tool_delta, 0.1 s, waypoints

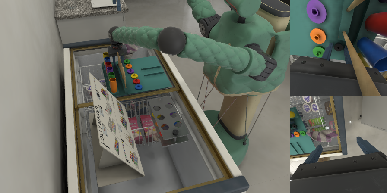R -189 633 1606, 0 100 0, -32 0 95, 110. L -168 880 1282, 0 100 0, -98 0 -18, 37. Base. Camera 906, 0 67 74, 100 0 0

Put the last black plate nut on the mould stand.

R500500501 L500500500500500500463 B500499500
